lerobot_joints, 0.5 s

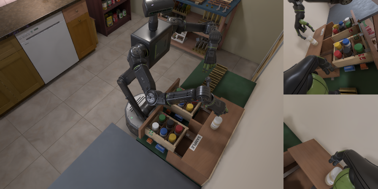R joints 71 31 -32 71 64 -88 6, 626 -213 293, -8 21 -97, 93 37 1, 72, tips 15 3 125, 24 90 125, 6 91 126, -10 40 66, -22 39 59. L joints 75 47 -58 118 88 -75 3, 419 93 264, 0 -1 -100, -43 90 -1, 49, tips 15 -15 124, 24 -79 125, 6 -79 125, -10 -40 66, -22 -39 59. Torso joints 456. Base. Camera 662 -938 1213, -38 48 -79, 79 61 -1
{"right_j1.pos": 71.0, "right_j2.pos": 30.6, "right_j3.pos": -32.0, "right_j4.pos": 71.0, "right_j5.pos": 64.0, "right_j6.pos": -88.1, "right_j7.pos": 5.5, "right_grip.pos": 75, "right_thumb_x.pos": 15.2, "right_thumb_y.pos": 3.3, "right_thumb_z.pos": 124.6, "right_index_x.pos": 23.9, "right_index_y.pos": 90.0, "right_index_z.pos": 125.3, "right_middle_x.pos": 6.4, "right_middle_y.pos": 90.7, "right_middle_z.pos": 125.7, "right_ring_x.pos": -9.8, "right_ring_y.pos": 40.0, "right_ring_z.pos": 65.7, "right_little_x.pos": -21.5, "right_little_y.pos": 39.2, "right_little_z.pos": 59.2, "left_j1.pos": 74.7, "left_j2.pos": 46.9, "left_j3.pos": -58.0, "left_j4.pos": 117.7, "left_j5.pos": 88.1, "left_j6.pos": -75.3, "left_j7.pos": 2.9, "left_grip.pos": 51, "left_thumb_x.pos": 15.3, "left_thumb_y.pos": -15.0, "left_thumb_z.pos": 124.4, "left_index_x.pos": 23.7, "left_index_y.pos": -78.7, "left_index_z.pos": 125.3, "left_middle_x.pos": 5.9, "left_middle_y.pos": -78.7, "left_middle_z.pos": 125.1, "left_ring_x.pos": -9.7, "left_ring_y.pos": -40.2, "left_ring_z.pos": 65.7, "left_little_x.pos": -21.7, "left_little_y.pos": -39.0, "left_little_z.pos": 59.1, "t1.pos": 455.8, "forward.pos": 0.0, "left.pos": 0.0, "turn_left.pos": 0.0}

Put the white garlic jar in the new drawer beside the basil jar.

{"right_j1.pos": 76.8, "right_j2.pos": 26.3, "right_j3.pos": -32.4, "right_j4.pos": 52.2, "right_j5.pos": 61.3, "right_j6.pos": -83.1, "right_j7.pos": 0.3, "right_grip.pos": 75, "right_thumb_x.pos": 15.2, "right_thumb_y.pos": 3.6, "right_thumb_z.pos": 124.6, "right_index_x.pos": 23.6, "right_index_y.pos": 90.9, "right_index_z.pos": 125.1, "right_middle_x.pos": 6.4, "right_middle_y.pos": 91.6, "right_middle_z.pos": 125.2, "right_ring_x.pos": -9.8, "right_ring_y.pos": 40.1, "right_ring_z.pos": 65.8, "right_little_x.pos": -20.9, "right_little_y.pos": 39.0, "right_little_z.pos": 58.4, "left_j1.pos": 74.7, "left_j2.pos": 46.9, "left_j3.pos": -58.0, "left_j4.pos": 117.8, "left_j5.pos": 88.1, "left_j6.pos": -75.3, "left_j7.pos": 3.1, "left_grip.pos": 51, "left_thumb_x.pos": 15.8, "left_thumb_y.pos": -14.9, "left_thumb_z.pos": 124.5, "left_index_x.pos": 23.7, "left_index_y.pos": -79.4, "left_index_z.pos": 125.3, "left_middle_x.pos": 6.0, "left_middle_y.pos": -79.3, "left_middle_z.pos": 125.1, "left_ring_x.pos": -9.8, "left_ring_y.pos": -40.2, "left_ring_z.pos": 65.6, "left_little_x.pos": -21.5, "left_little_y.pos": -39.0, "left_little_z.pos": 59.1, "t1.pos": 455.8, "forward.pos": 0.0, "left.pos": 0.0, "turn_left.pos": 0.0}
